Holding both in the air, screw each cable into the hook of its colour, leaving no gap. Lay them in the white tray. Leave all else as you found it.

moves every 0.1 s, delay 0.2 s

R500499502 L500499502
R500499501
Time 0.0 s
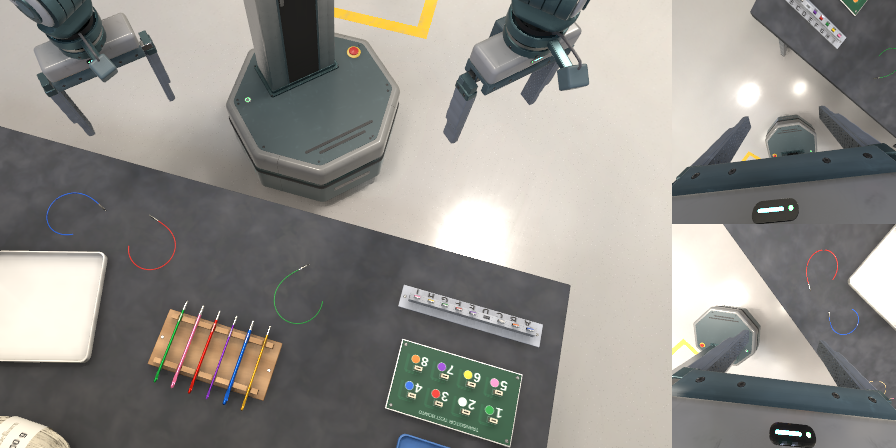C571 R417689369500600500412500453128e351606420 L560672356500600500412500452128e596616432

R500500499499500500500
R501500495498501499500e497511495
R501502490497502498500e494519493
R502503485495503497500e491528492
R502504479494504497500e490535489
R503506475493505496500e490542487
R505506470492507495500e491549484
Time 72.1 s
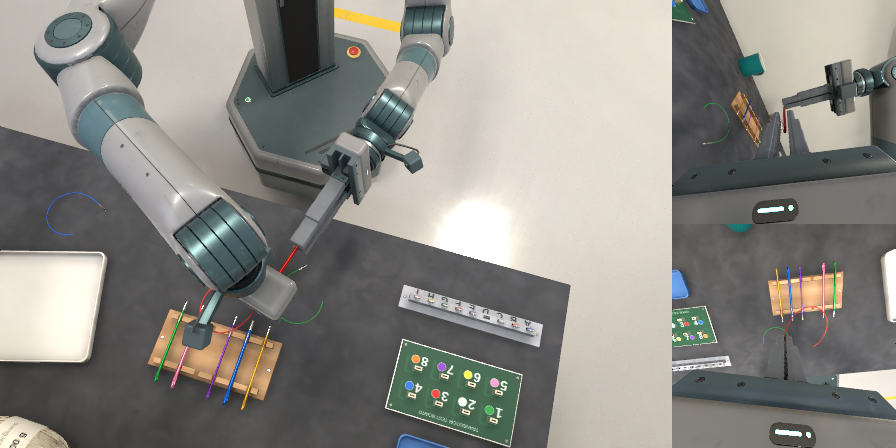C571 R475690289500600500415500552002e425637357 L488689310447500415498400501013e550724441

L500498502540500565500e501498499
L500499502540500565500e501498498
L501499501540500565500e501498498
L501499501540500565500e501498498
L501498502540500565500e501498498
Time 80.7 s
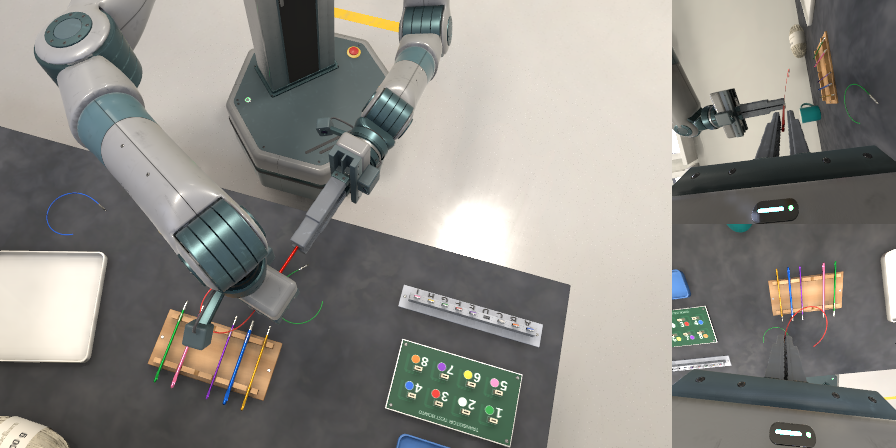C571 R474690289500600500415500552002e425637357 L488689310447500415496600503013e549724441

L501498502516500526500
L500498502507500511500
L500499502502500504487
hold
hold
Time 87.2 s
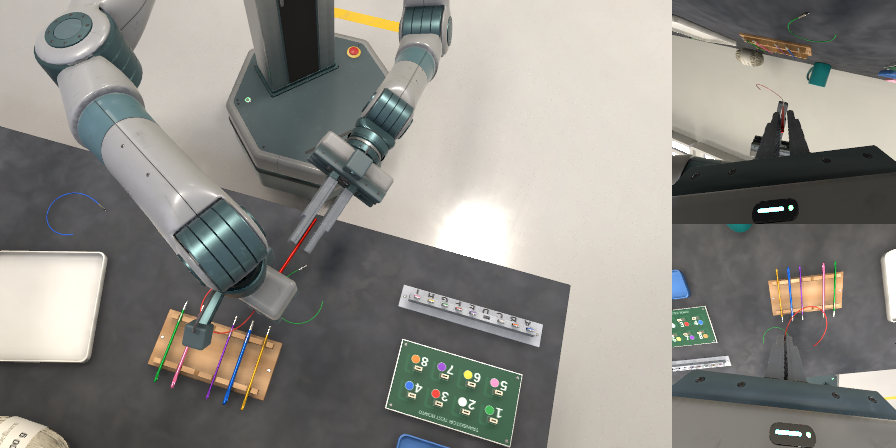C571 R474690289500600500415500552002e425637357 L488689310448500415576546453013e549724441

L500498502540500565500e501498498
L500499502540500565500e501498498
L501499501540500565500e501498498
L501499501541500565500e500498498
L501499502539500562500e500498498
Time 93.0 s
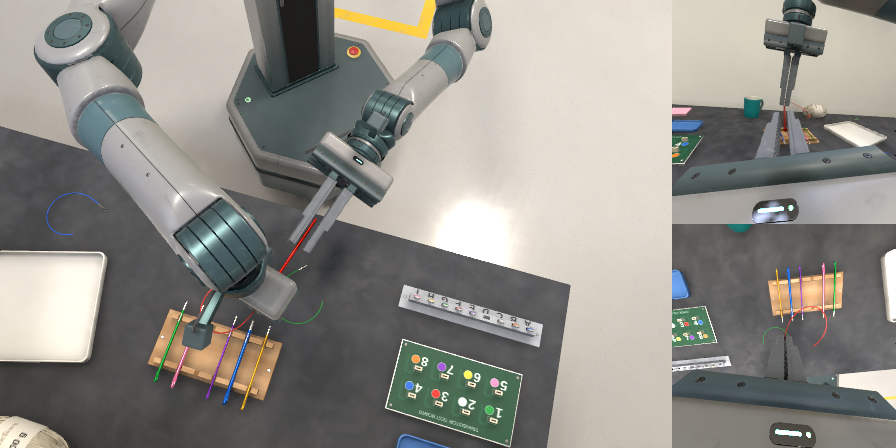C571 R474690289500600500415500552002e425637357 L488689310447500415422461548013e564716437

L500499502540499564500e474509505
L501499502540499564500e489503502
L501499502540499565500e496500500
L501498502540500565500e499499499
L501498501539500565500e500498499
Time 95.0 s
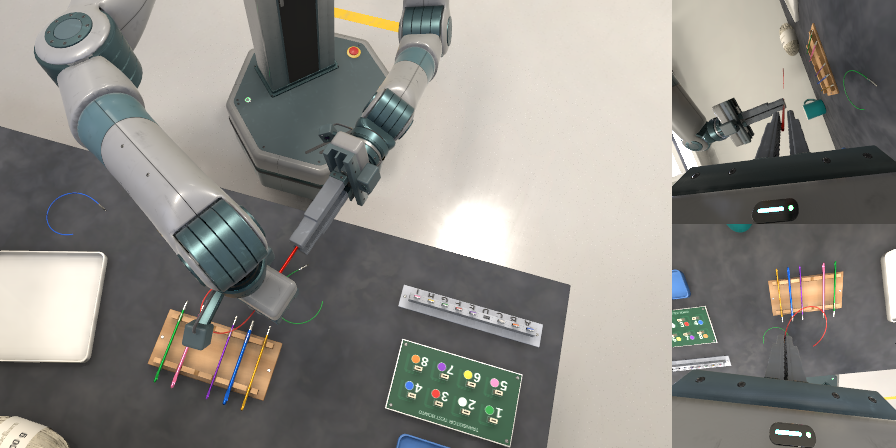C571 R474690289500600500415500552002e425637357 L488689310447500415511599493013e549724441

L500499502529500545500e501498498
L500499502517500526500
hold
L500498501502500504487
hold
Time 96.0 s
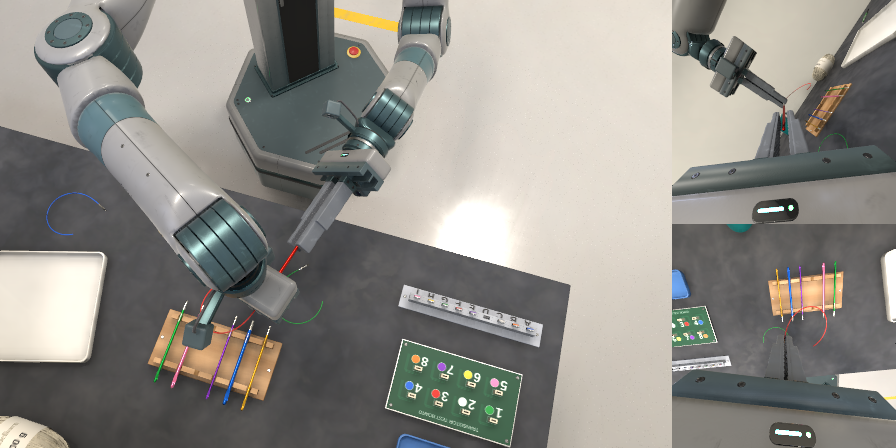C571 R474690289500600500415500552002e425637357 L488689310447500415442573536013e548724441

hold
L501498502498500497500
L500498502488500480500e521491494
L500498502476500461500
L501498502466500446500e549476487
L501499502462500439500
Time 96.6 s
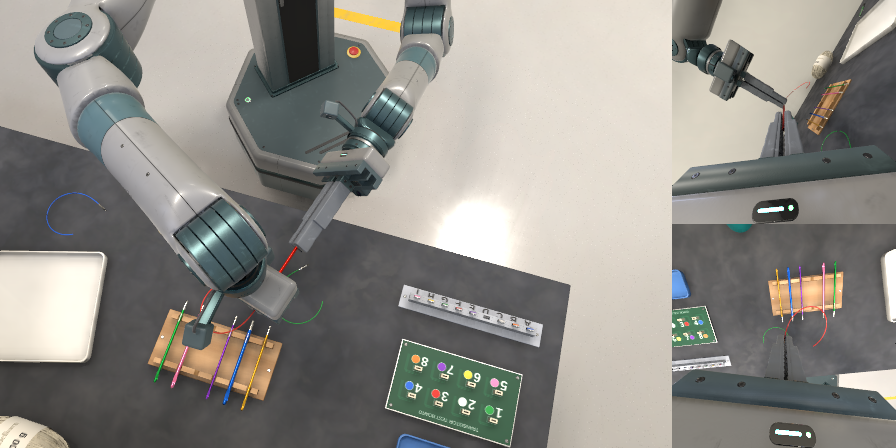C571 R474690289500600500415500552002e425637357 L488689310447500415450580532004e550723441

L501499502460500437500e541473487
L500499502460500436500e527480491
L500499502460500436500e515487494
L500499502460500435500e508492496
L501499502460500435500e504495497
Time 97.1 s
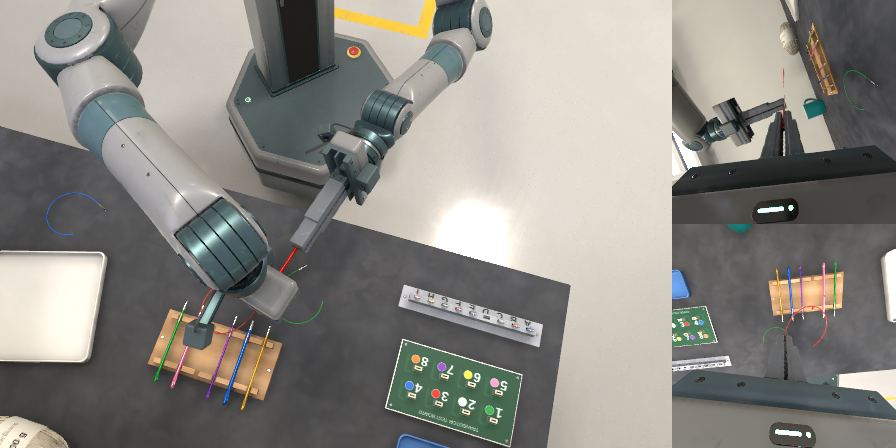C571 R475690289500600500415500552002e425637357 L488689310448500415528594482004e566715437

L501499502460500435500e503496498
L501499502460500435500e503496498
L501499502460500435500e503496498
L501499502460500435500e503495497
L501499501460500435500e503495497
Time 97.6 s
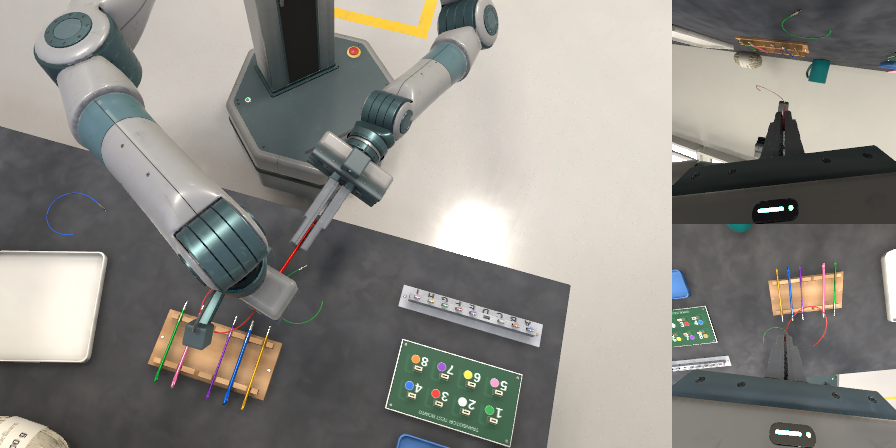C571 R475690289500600500415500552002e425637357 L488689310447500415584519448004e568713436

L501499501460500435500e504495497
L501499501460500435500e503495497
L501499502460499435500e503496498
L501499502459499435500e502496498
L501499502459499434500e502496498
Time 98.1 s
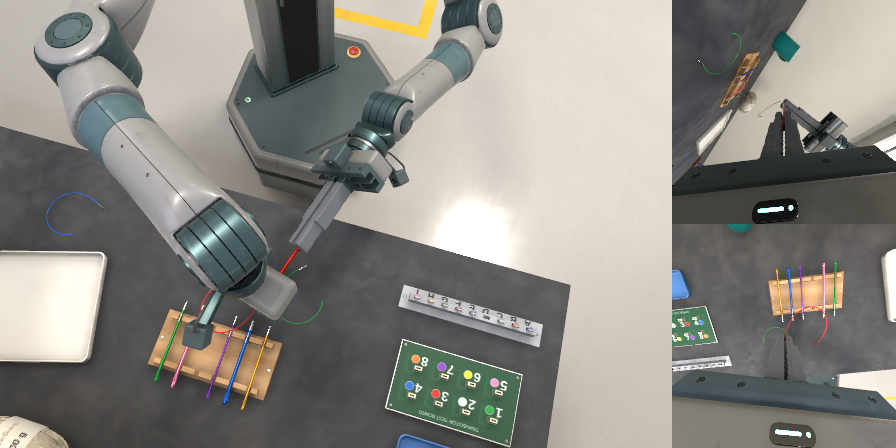C571 R475690289500600500415500552002e425637357 L488689310447500415556425465004e570712435

L501499501460499434500e502495497
L501499501460499434500e501496497
L501499501460499435500e501497498
L501498501460499435500e501497498
L501498502460499435500e501497498
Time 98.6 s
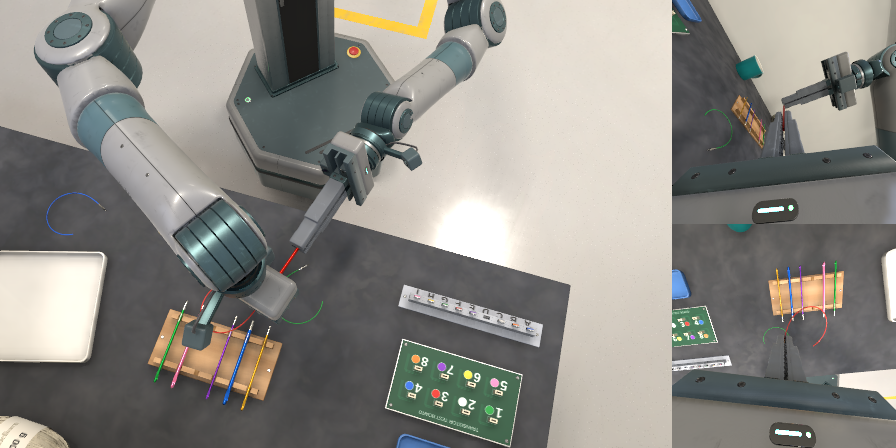C571 R475690289500600500415500552002e425637357 L488689310447500415473405517004e571711435

L501498502460499435500e502495497
L501498502460499435500e507489495
L501498501459500435500
L501499501461500438500
L501499501472500454500
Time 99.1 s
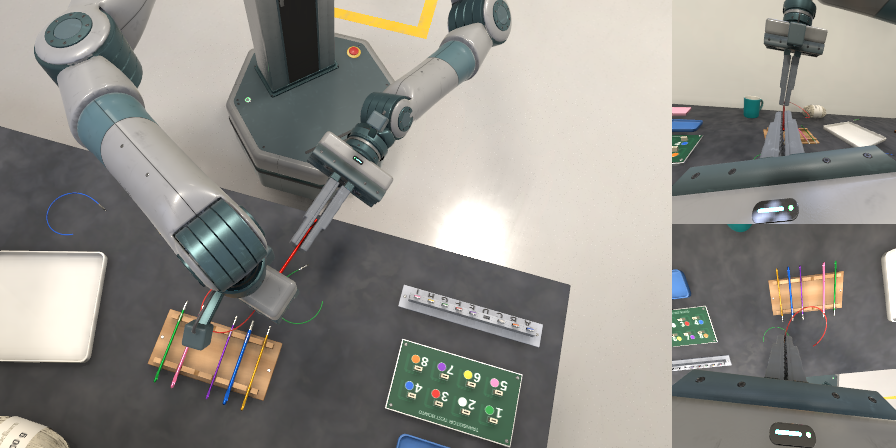C571 R475690289500600500415500552002e425637357 L488689310447500415417480552004e573709434

hold
L500498502493499489500
hold
hold
hold
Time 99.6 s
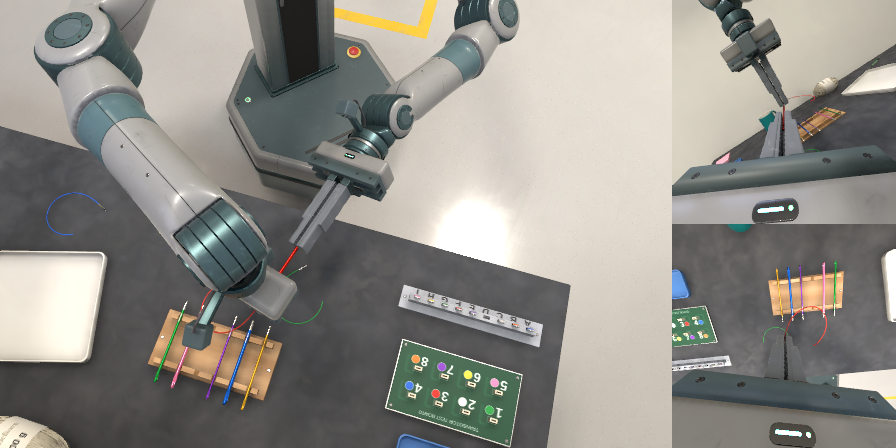C571 R475690289500600500415500552002e425637357 L488689310447500415421536549004e575706433

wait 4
L501498502
hold
hold
L501498501512500520510
L501498501524500539509e479520507
L501498502534500555500
L500499502538500562500
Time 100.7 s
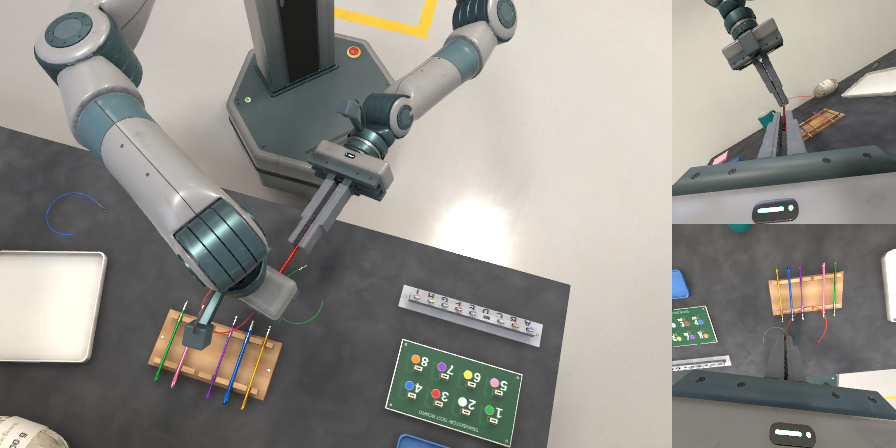C571 R475690289500600500415500552002e425637357 L488689310447500415418527551014e574707433

L500499502539500564500
L500499502540499565500
L501499502540499565500
L501499502540500565500e459518509
L501499502539500564500e476509505
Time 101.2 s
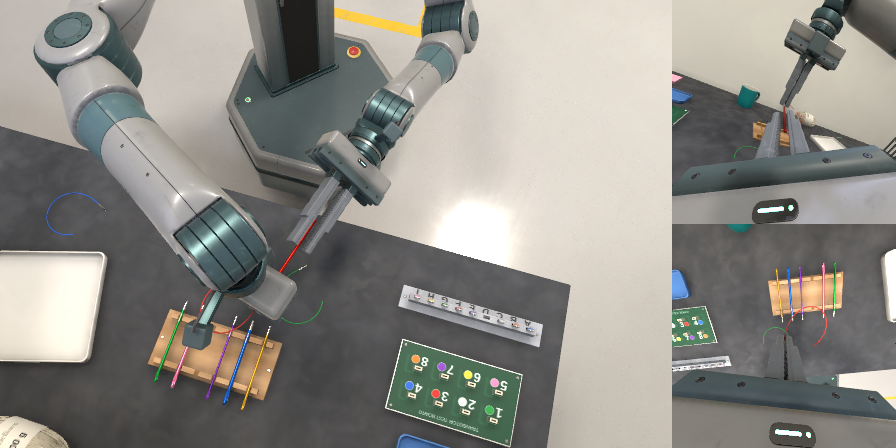C571 R474690289500600500415500552002e425637357 L488689310447500415436434539013e560719438

L501499501539500564500e491502501
L501499501540499564500e497500500
L500499502540499565500e499499499
L500498502540500565500e500499499
L500498502540500565500e501498499
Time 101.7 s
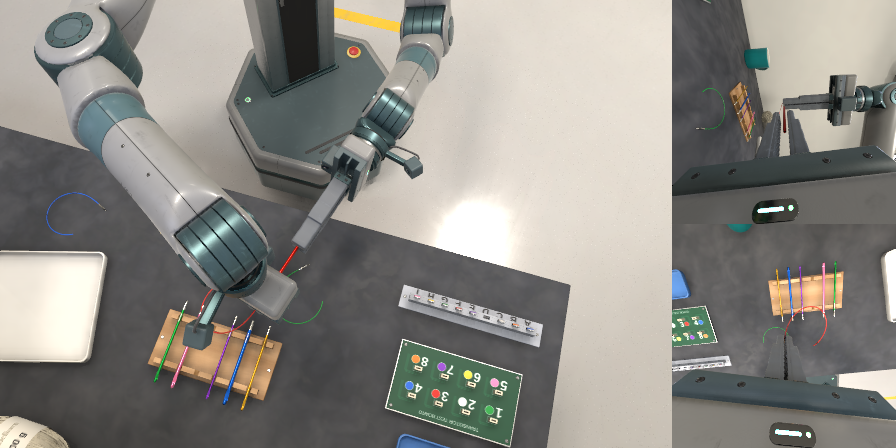C571 R475690289500600500415500552002e425637357 L488689310447500415515402490013e550723441

L501498501540500565500e501498498
L501498501540500565500e501498498
L501498502540500565500e501498499
L500498502540500565500e501498499
L500499502540500565500e501498499
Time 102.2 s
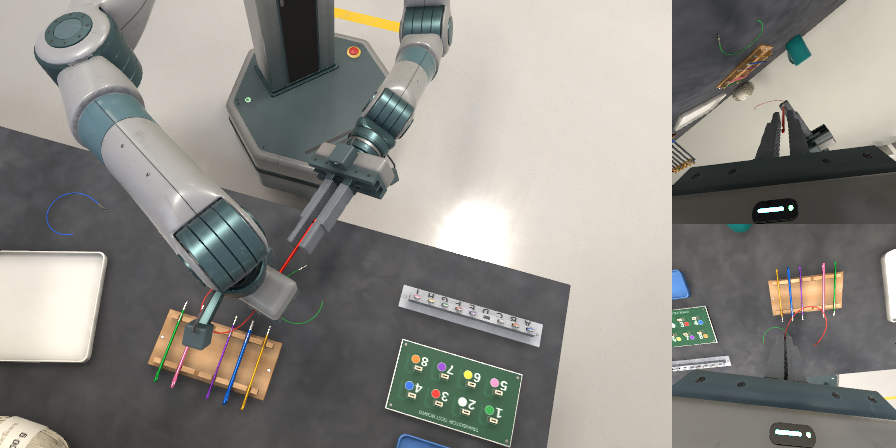C571 R474690289500600500415500552002e425637357 L488689310447500415580466450013e549724441

L500499502540499565500e501499499
L501499501540499565500e501499499
L501498502540500565500e500499498
L500498502540500565500e500498498
L500498502540500566500e500498498
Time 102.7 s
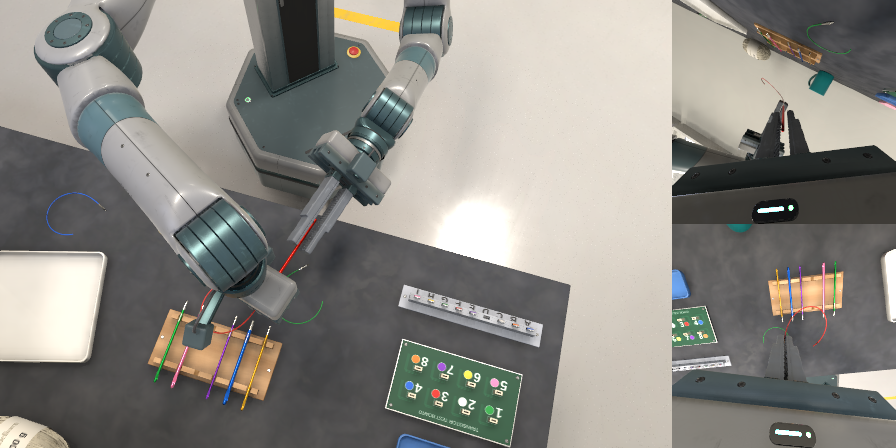C571 R474690289500600500415500552002e425637357 L488689310448500415565564460013e549724441

L500498502540500565500e501498498
L500499501540500565500e501498498
L501499501540500565500e501498498
L501499501538500562500e501498498
L500498502528500546500e501498498
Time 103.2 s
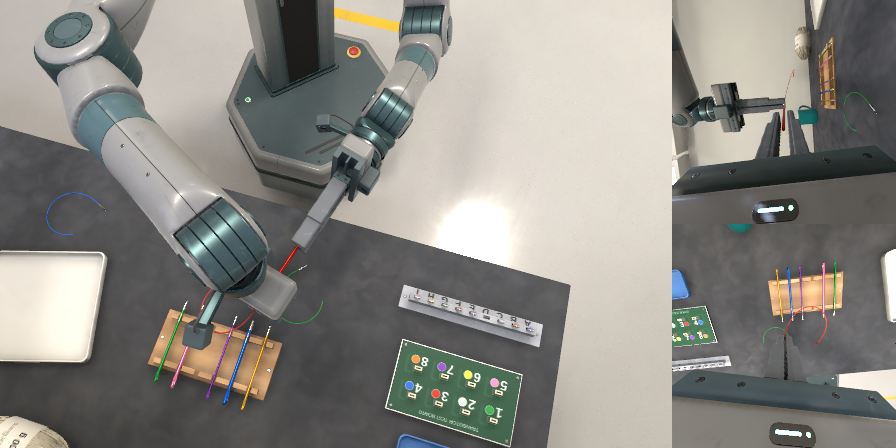C571 R474690289500600500415500552002e425637357 L488689310447500415486599509013e549724441

hold
L500498502507500511500
L501499502503500504487
hold
hold
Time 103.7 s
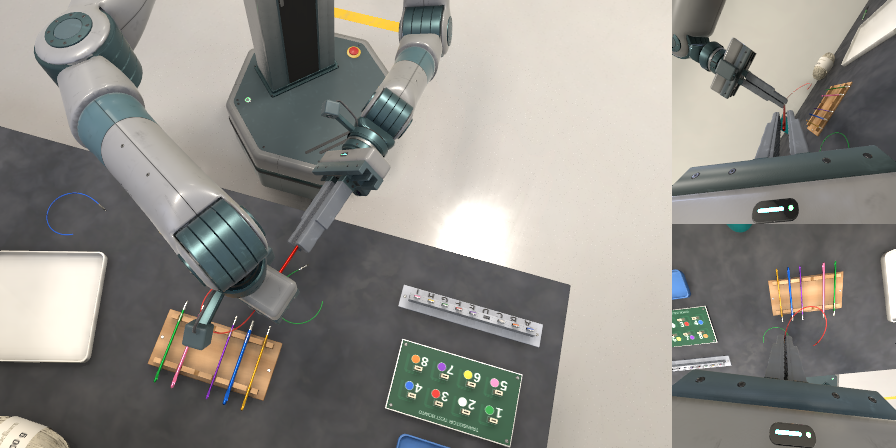C571 R474690289500600500415500552002e425637357 L488689310448500415443574535013e549724441

hold
L500498501497500497500
L500498501487500480500
L500498501475500461500e536484490
L501498502466500446500
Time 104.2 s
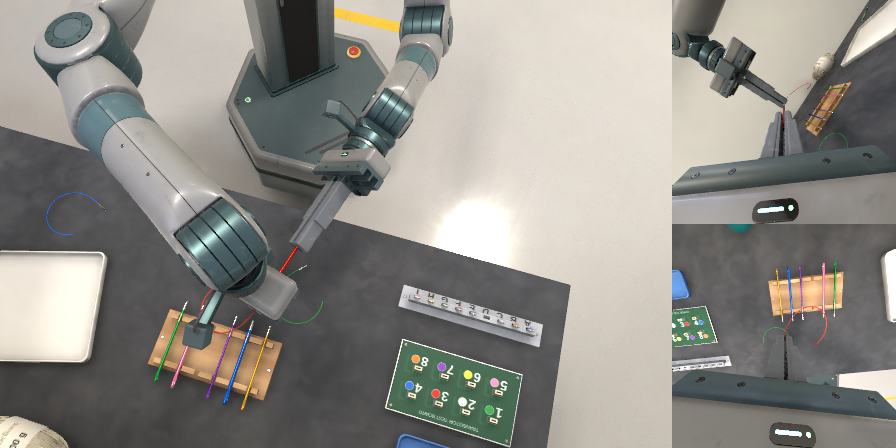C571 R474690289500600500415500552002e425637357 L488689310447500415444575535004e549724441

L501498502462500439500e549471485
L501498502461500437500e539473487
L500499502460500436500e526480491
L500499502460500436500e513488495
L500499502460500435500e507493497
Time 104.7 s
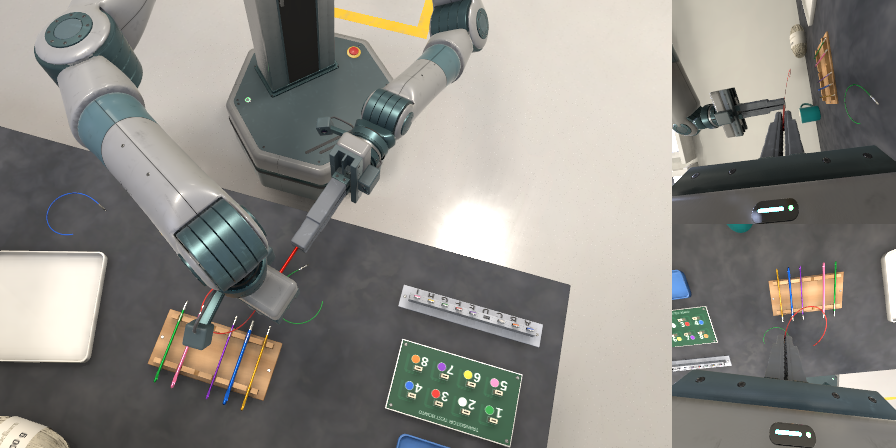C571 R475690289500600500415500552002e425637357 L488689310447500415512599493004e564716437

L500499501460500435500e504495498
L501499501459500435500e503496498
L501499501459500435500e503496498
L501499501459500435500e503496498
L501498501460500435500e503495497
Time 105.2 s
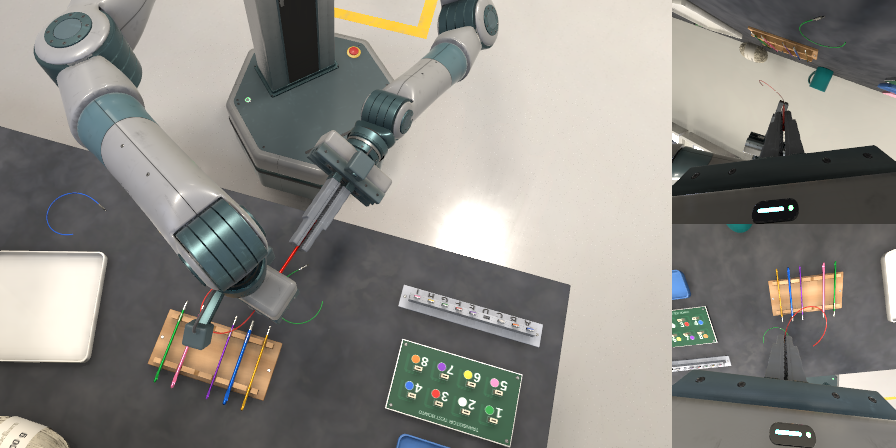C571 R474690289500600500415500552002e425637357 L488689310447500415579538451004e568713436

L501498501460500435500e502496498
L501499502460499435500e502496498
L501499502459499435500e502496498
L501499501459499435500e502496498
L501499501460499435500e502496497
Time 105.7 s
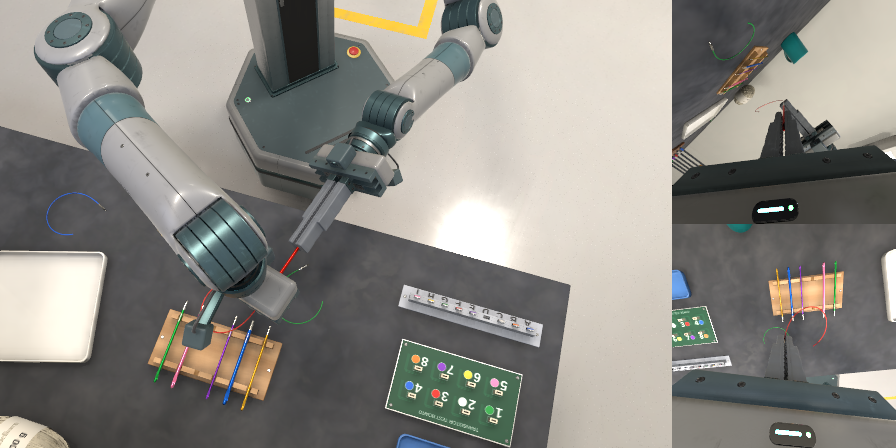C571 R475690289500600500415500552002e425637357 L488689310447500415567439458004e570712435

L501498501460499435500e501496497
L501498501460499435500e500497498
L501498501459499435500e500497498
L501498501459499435500e501497498
L501499501460499435500e501497498
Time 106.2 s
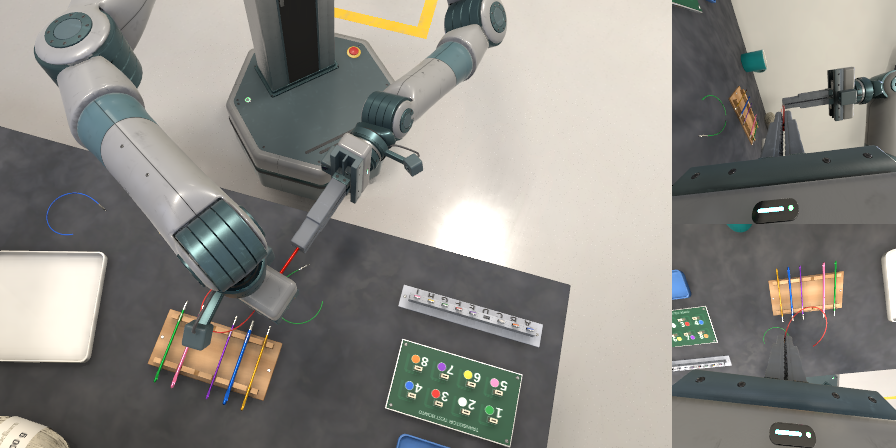C571 R475690289500600500415500552002e425637357 L488689310447500415490401507004e571711435

L501498501460499435500e501497498
L501498501460499435500e501496498
L501498501459499435500e506490496
L501499501459499435500
L501499501461499438500
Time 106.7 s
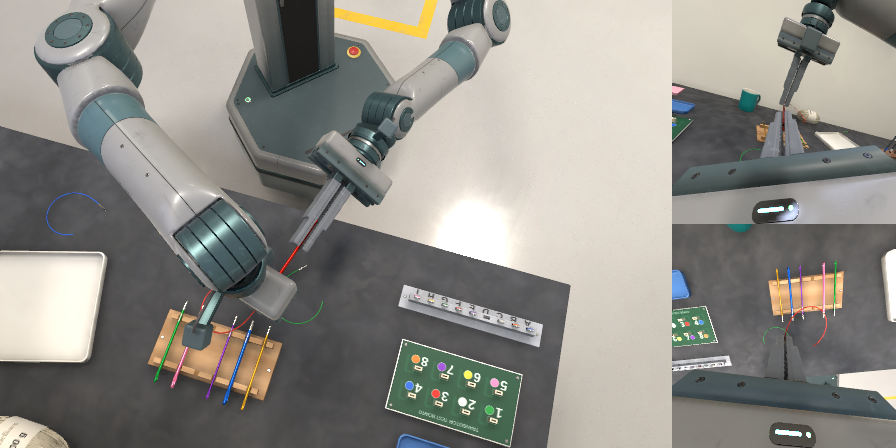C571 R475690289500600500415500552002e425637357 L488689310447500415422461549004e572709434

L501498501472499454500
hold
L500498502493499489500
hold
hold
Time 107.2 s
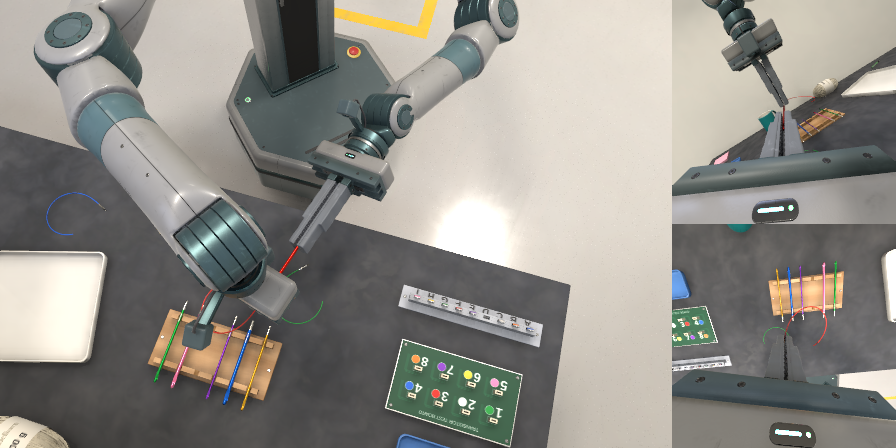C571 R475690289500600500415500552002e425637357 L488689310447500415421536550004e575706433

hold
hold
L501498501512500520510
L501498501524500539509
L500499501534500555500e469529510
L500499502538500562500
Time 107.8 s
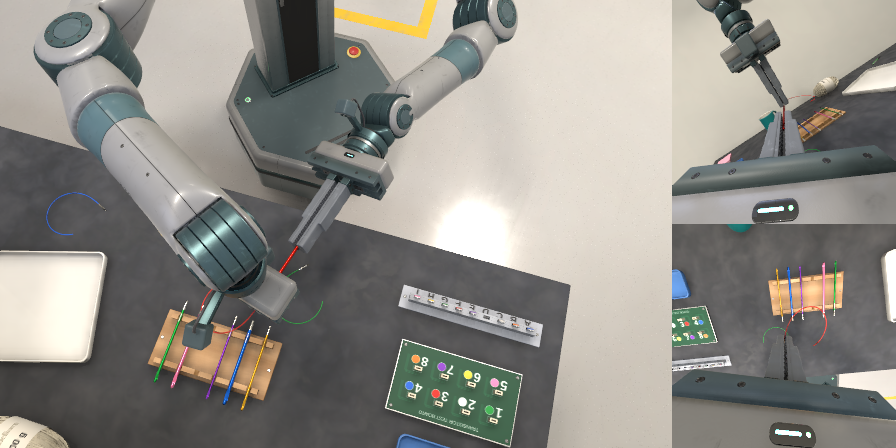C571 R474690289500600500415500552002e425637357 L488689310447500415420533550014e574707433

L500499502539500564500
L501499502540500565500
L501499502540500565500
L501499502540500565500e458517510
L500499502540499565500e474509505
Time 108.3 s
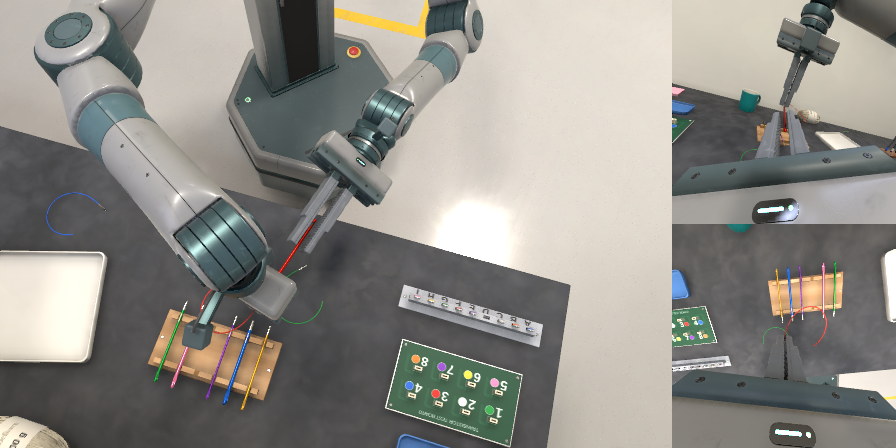C571 R474690289500600500415500552002e425637357 L488689310447500415430443543013e560719438

L500499502540499564500e488503502
L501499502540499565500e496500500
L501498502540500565500e498499499
L501498501540500565500e500498499
L500498501540500565500e500498498
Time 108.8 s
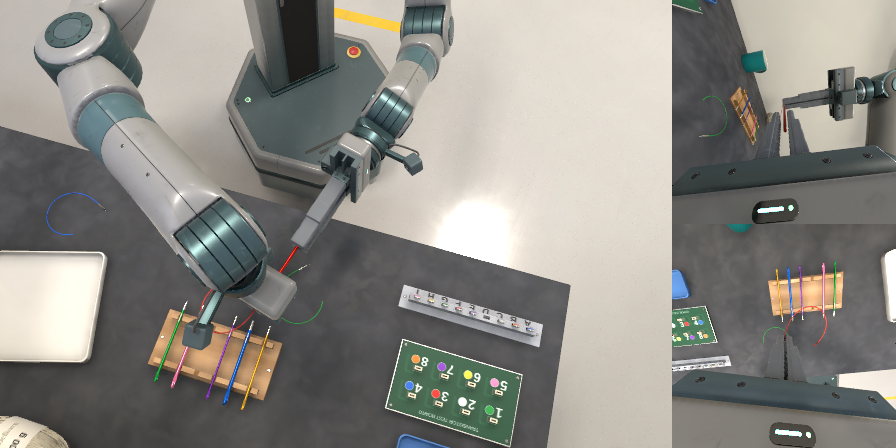C571 R475690289500600500415500552002e425637357 L488689310447500415506400496013e550724441

L500499501540500565500e501498498
L500498502540500565500e501498499
L501498502540500565500e501499499
L501498502540499565500e501499499
L501499502540499565500e501499499
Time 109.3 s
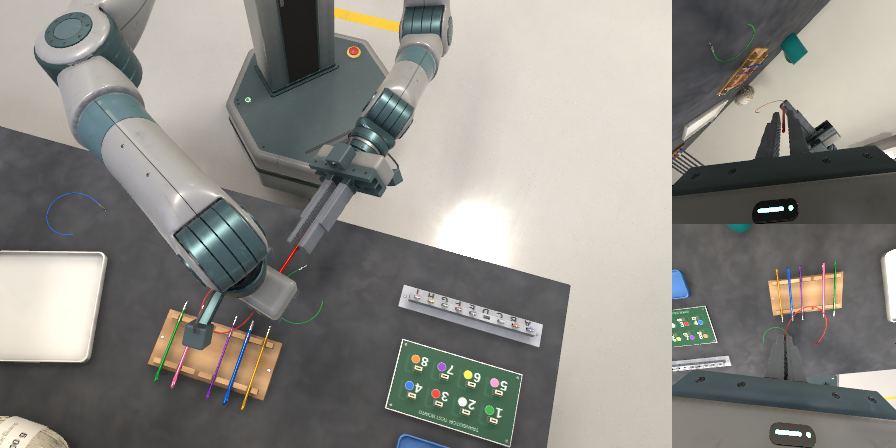C571 R474690289500600500415500552002e425637357 L488689310447500415576456452013e549724441

L500499502540500565500e501498499
L500499502540500566500e501498499
L500498501540500566500e500498498
L500498501540500565500e500498498
L500498501540500565500e500498498
